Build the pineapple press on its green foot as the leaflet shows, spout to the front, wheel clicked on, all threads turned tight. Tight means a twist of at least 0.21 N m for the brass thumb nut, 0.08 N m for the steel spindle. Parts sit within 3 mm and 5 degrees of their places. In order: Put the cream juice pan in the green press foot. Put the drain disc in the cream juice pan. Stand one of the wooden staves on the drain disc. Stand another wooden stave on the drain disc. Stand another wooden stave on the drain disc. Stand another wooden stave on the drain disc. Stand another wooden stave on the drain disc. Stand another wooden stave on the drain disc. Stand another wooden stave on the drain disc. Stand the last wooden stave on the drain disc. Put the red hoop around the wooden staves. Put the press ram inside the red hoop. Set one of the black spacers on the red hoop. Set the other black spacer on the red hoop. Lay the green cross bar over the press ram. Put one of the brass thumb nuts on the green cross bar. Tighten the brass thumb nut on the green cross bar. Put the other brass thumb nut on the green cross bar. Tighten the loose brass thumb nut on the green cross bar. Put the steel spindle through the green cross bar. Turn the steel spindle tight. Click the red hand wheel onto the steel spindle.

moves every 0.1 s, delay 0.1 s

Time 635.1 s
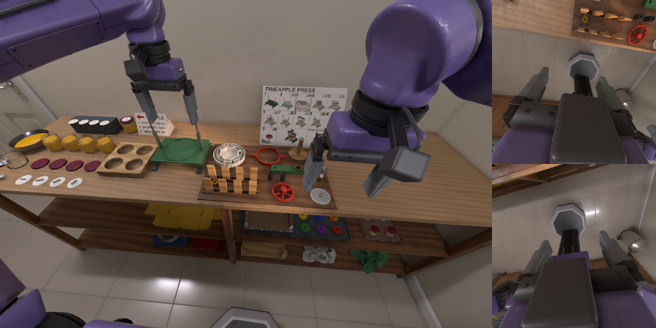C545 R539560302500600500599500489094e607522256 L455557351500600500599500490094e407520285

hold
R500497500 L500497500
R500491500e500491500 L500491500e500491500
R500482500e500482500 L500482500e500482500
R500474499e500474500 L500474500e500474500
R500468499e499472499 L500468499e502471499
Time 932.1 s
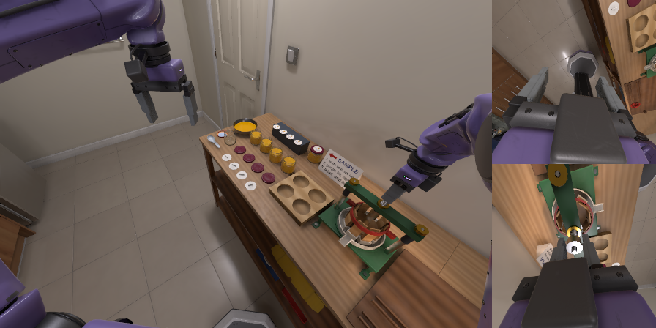C545 R608610332500600500420500440037e558516278 L455557351500600500599500489094e407520285

R500499500500425500500
R500499499500425500500
R500499499500426500500
R500500499500426500500
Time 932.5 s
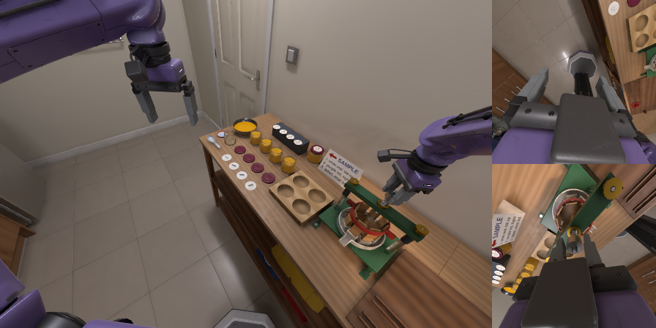C545 R608610332500600500508500400036e569512271 L455557351500600500599500489094e407520285

R500500500500426500500
R500500500500426500500
R500500500500426500500
R500499500500426500500
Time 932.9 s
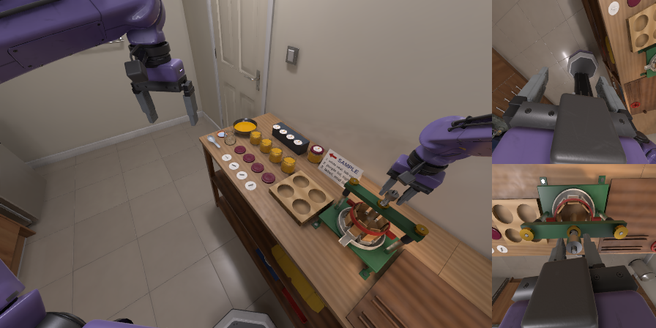C545 R608610332500600500583500444036e581511266 L455557351500600500599500489094e407520285

R500499500500426500500
R500499500501426500500
R500500500500426500500e540514482
R500500500500426500500
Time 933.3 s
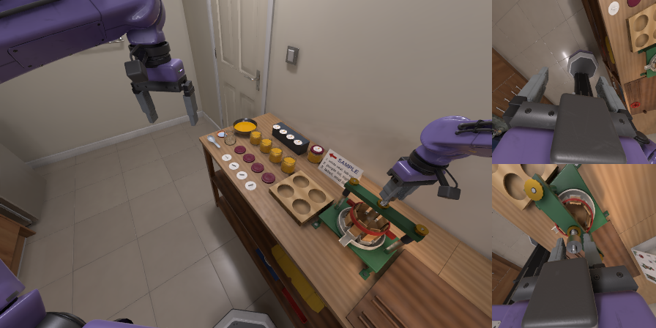C545 R608610332500600500598500519036e590513261 L455557351500600500599500489094e407520285

R500500501500426500500
R500499500500426500500
R500500500500426500500
R500500500500426500500
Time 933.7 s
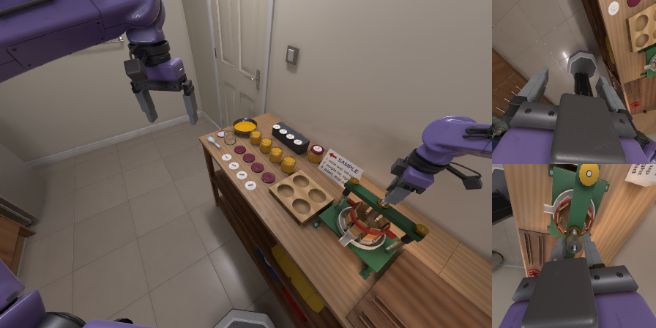C545 R608609332500600500536500593036e607521255 L455557351500600500599500489094e407520284

R500500500501426500500e533528490
R500500500501426500500
R500500499501426500500
R500500499500430499500
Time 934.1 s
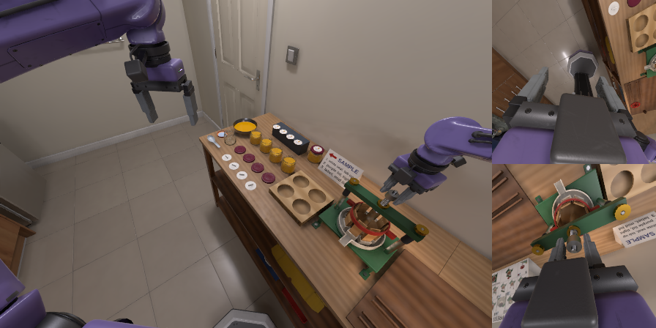C545 R608610332500600500459499591036e615529252 L455557351500600500599500489094e407520285

R500500500500451499500e515520497
hold
R499499500500493500500
hold
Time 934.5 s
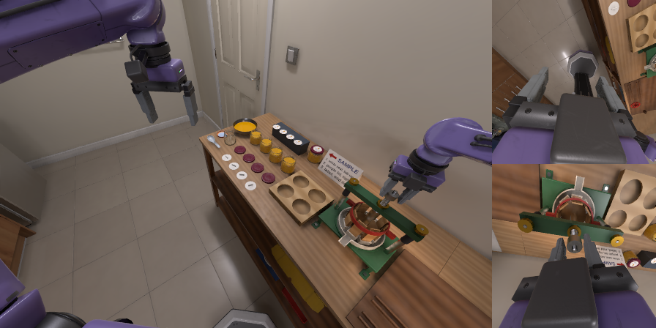C545 R608610332500600500418500557036e621536251 L455557351500600500599500489094e407520285

hold
R500500500500525500488
R500501500500550500500
R500501500500570500500
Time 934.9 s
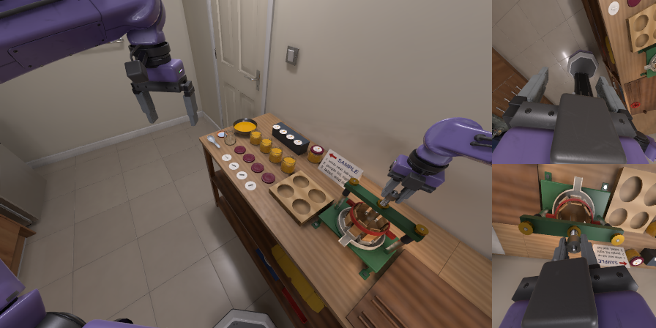C545 R608610332500600500426500567027e621535251 L455557351500600500599500489094e407520285

R500501500500574500500e475472506
R501501500500575500497
R501500500500574500500
R501500500500574500500
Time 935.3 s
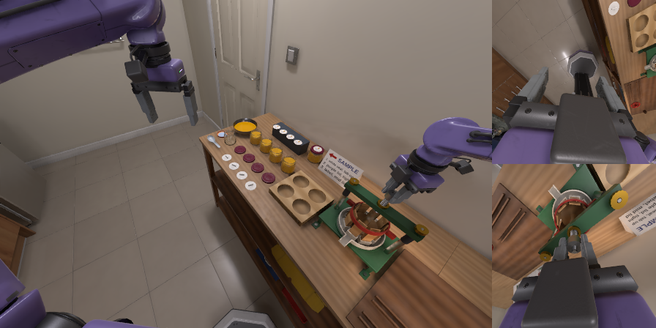C545 R608610332500600501517499599027e610523254 L455557351500600500599500489094e407520285

R501500500499574500500
R501500499499574500500e464479514
R500500499499574500500
R500500499499574500500
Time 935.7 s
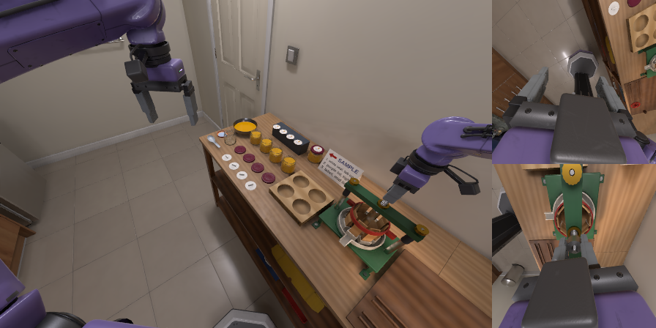C545 R608610332499600501581500558027e601517257 L455557351500600500599500489094e407520284

R500500499499574500500
R500500499499574500500
R500500499499574500500
R500500499499574500500e464496516
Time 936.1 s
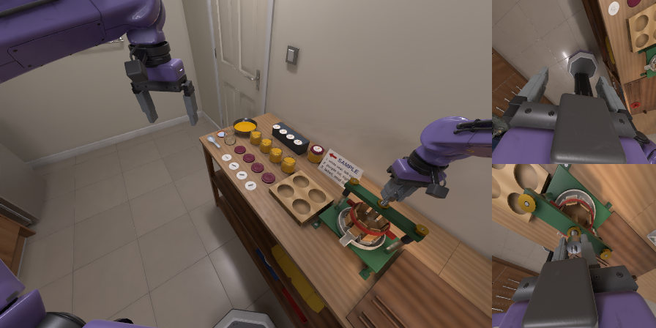C545 R608610332499600501596501472027e587512263 L455557351500600500599500489094e407520284

R500500499500574500500
R499500499500574499500
R499500499499574499500
R499500499499574500500
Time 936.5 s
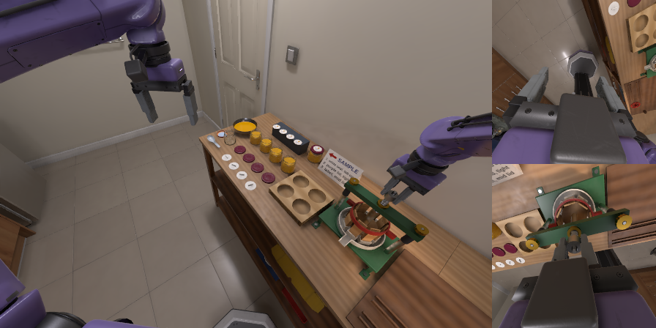C545 R608610332500600501538501408027e575511268 L455557351500600500599500489094e407520284

R499500499500574500500
R499500500500574500500
R499500500500574500500
R499500500500574500500
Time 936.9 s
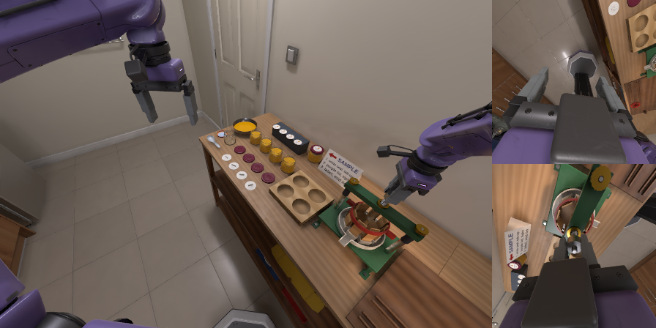C545 R608611332499600501451500413027e564513274 L455557351500600500599500489094e407520284

R499500500499566500500
R500500500499524499500
R500500500500477499510
R500500500500441499509
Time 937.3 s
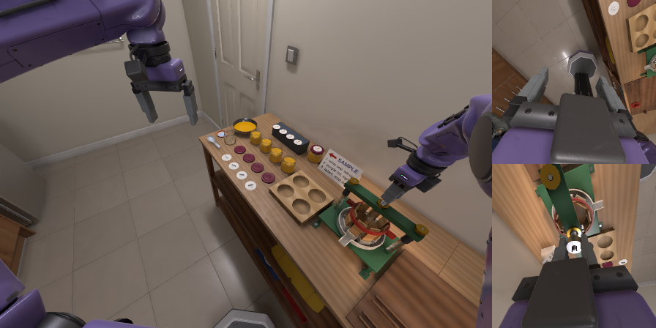C545 R608611332500600500411500455030e557516278 L455557351500600500599500489094e407520284

R500500500500428500500
R500500500500425500500
R500500500500425500500
R500500500500426500500
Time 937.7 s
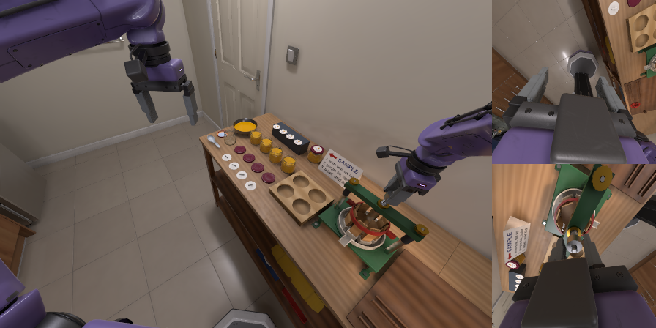C545 R608611332500600500474500403036e564513274 L455557351500600500599500489094e407520285

R500500500500426500500
R500500500500426500500
R500499500500426500500
R500500500500426500500
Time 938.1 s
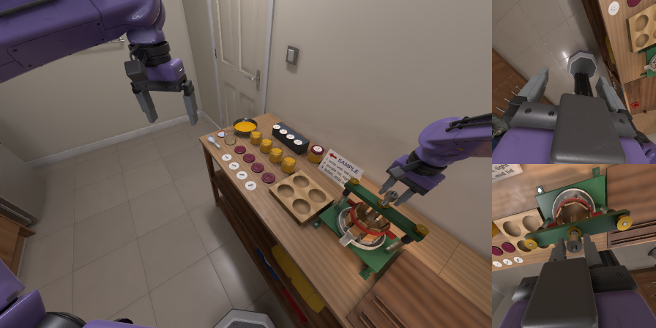C545 R608611332500600500560500420036e575511269 L455557351500600500599500489094e407520285

R500500500500426500500
R500500500500426500500
R500499500500426500500
R500499500500426500500
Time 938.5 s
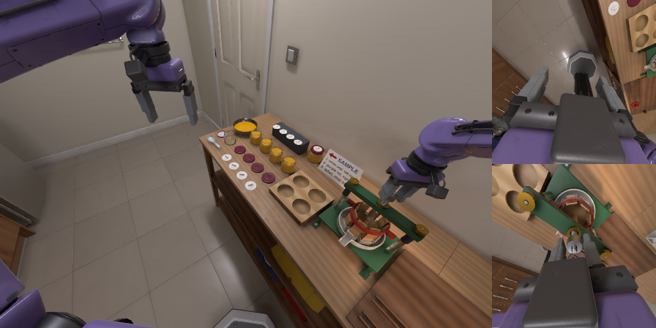C545 R608611332500600500600500508036e591513262 L455557351500600500599500489094e407520285

R500500499500426500500
R500500500501426500500
R500500500501426500500e538522485
R500500500501426499500
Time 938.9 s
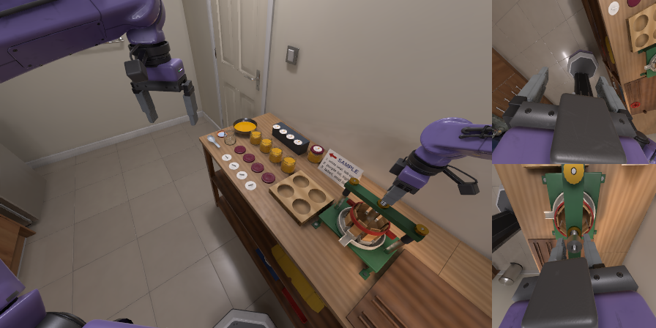C545 R608611332500600500565500576036e600517258 L455557351500600500599500489094e407520285

R500500499500426499500
R500500500500426499500
R500500500500426500500e530530492
R500500500500426500500
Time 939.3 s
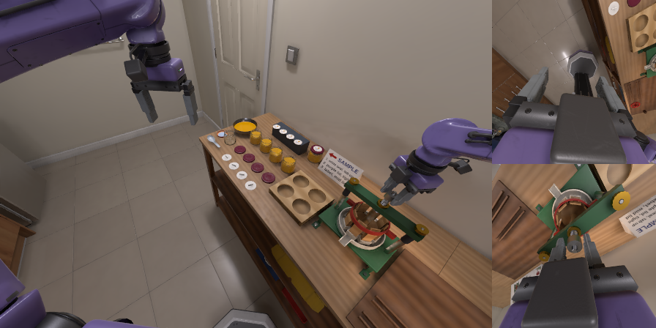C545 R608611332500600500481500598036e612525253 L455557351500600500599500489094e407520285

R500500500500430500500
R501501500500451500500
R500500500500475500500
hold
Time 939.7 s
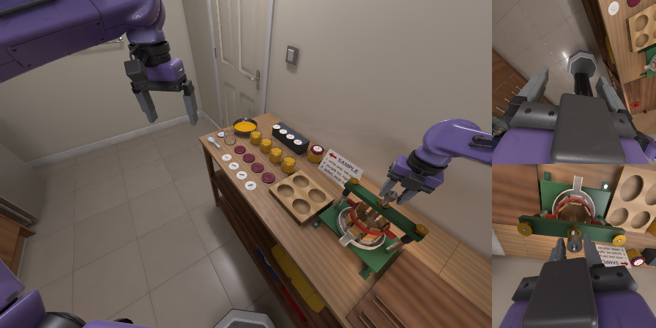C545 R608611332500600500419500559036e620535251 L455557351500600500599500489094e407520285

hold
hold
R500500500500525500488
R500501500500550500500e487483503
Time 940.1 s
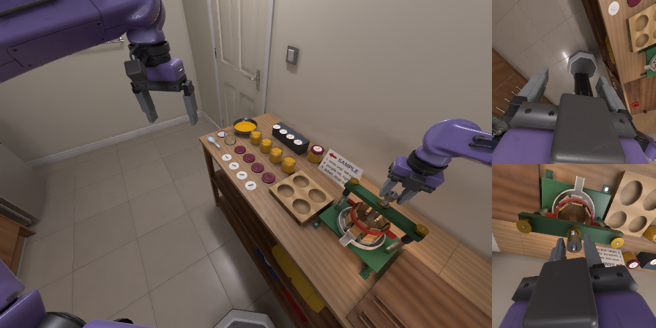C545 R608611332500600500418500557035e621535251 L455557351500600500599500489094e407520285

R500501500500569500500
R500501500500574500500
R500501500500575500496
R500501500500575500500e470473510
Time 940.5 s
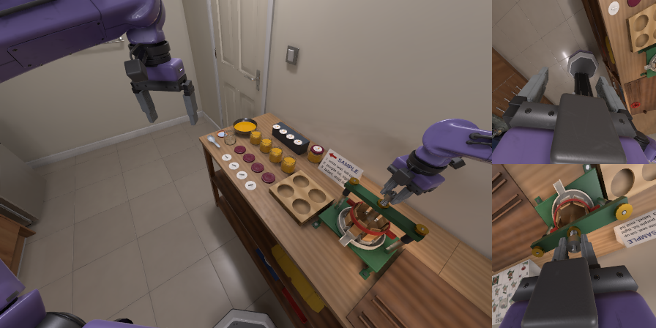C545 R608611332500600501494499600027e612526253 L455557351500600500599500489094e407520285

R500501500499574500500
R500501500499574500500
R500501500499574500500
R500501500500574500500
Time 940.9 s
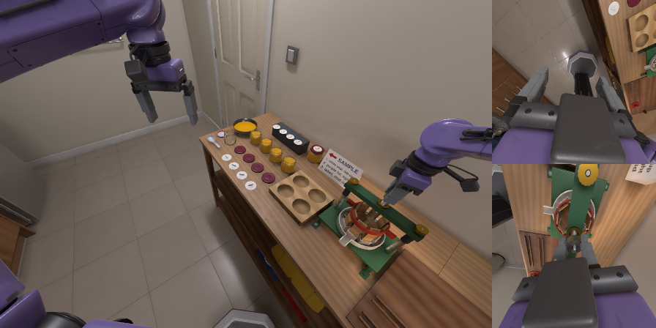C545 R608611332500600500567500575027e604519257 L455557351500600500599500489094e407520285

R500501499500574500500
R500500499500574500500e463488515
R500500499499574500500
R500500499499574500500
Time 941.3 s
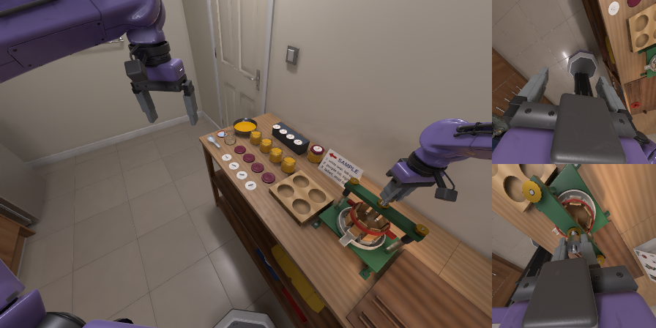C545 R608611332500600501599501483027e587512263 L455557351500600500599500489094e407520284

R500500499499574500500
R500500500499574500500
R500500500500574500500
R500500500500574500500
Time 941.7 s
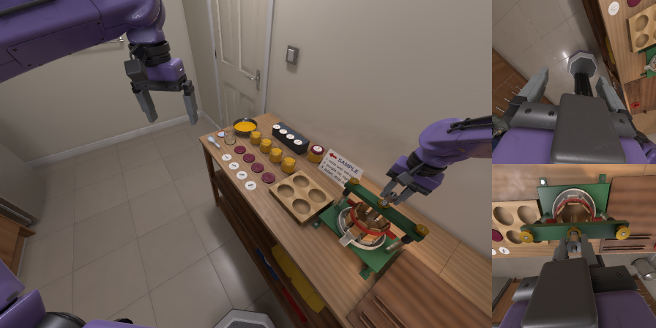C545 R608611332499600500558501418027e578511267 L455557351500600500599500489094e407520284

R500500500500574499500
R500500500499574499500
R500500500499574499500
R500500500500574500500
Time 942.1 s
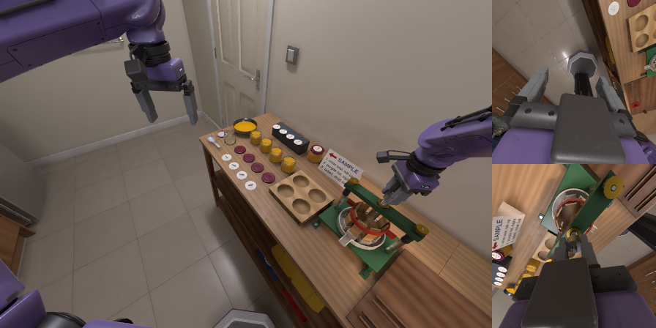C545 R608612332500600500461500408027e564514275 L455557351500600500599500489094e407520284

R500500500500574500500
R500500500500566500500
R500500500500524499500
R500500500500476499510
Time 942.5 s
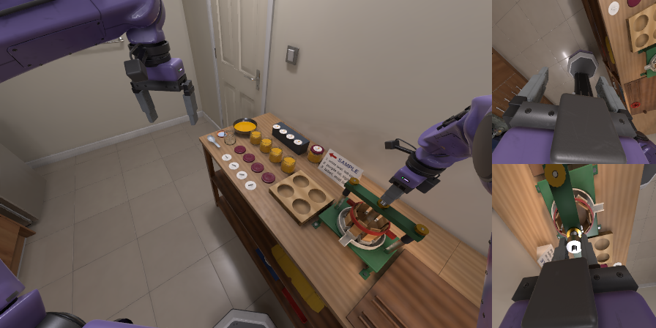C545 R608612332499600501410500457027e558516278 L455557351500600500599500489094e407520285

R500500500500441499509
R500500499500428500500
R500500499500426500500
R500500499500425500500
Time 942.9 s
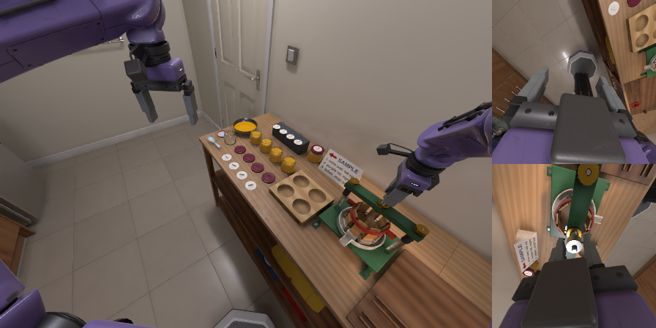C545 R608612332500600500464500407036e564513274 L455557351500600500599500489094e407520285

R500500500500426499500
R500500500500426499500
R500500501500426500500
R500500500500426500500
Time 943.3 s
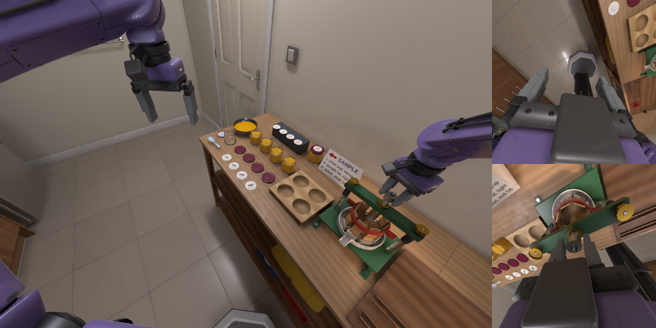C545 R608612332500600500550500413036e575512269 L455557351500600500599500489094e407520285

R500500500500426500500
R500500500500426500500
R500499500500426500500
R500499500500426500500
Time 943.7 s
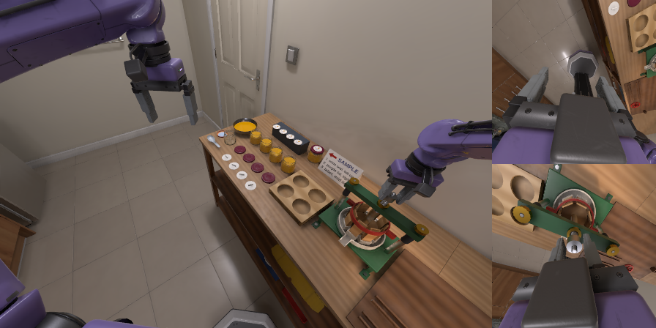C545 R608612332500600500599500485036e587513263 L455557351500600500599500489094e407520285

R500500500500426499500
R500500500500426499500
R500500500500426500500e539518485
R500500500500426500500
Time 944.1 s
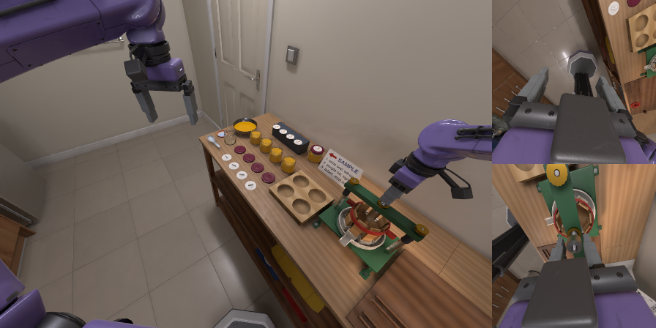C545 R608612332500600500580500560036e597516259 L455557351500600500599500489094e407520285

R500500500500426500500
R500500500500426500500
R500500500500426500500e532528489
R500500500500426500500
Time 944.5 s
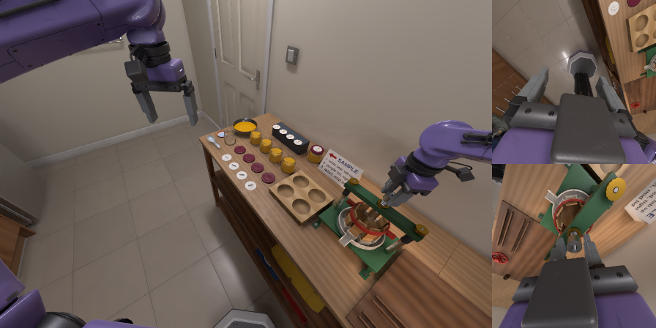C545 R608612332500600500503500600036e609523255 L455557351500600500599500489094e407520285

R500500500501426500500
R500500499501430500500
R500500500501451500500
R500500500500475500500
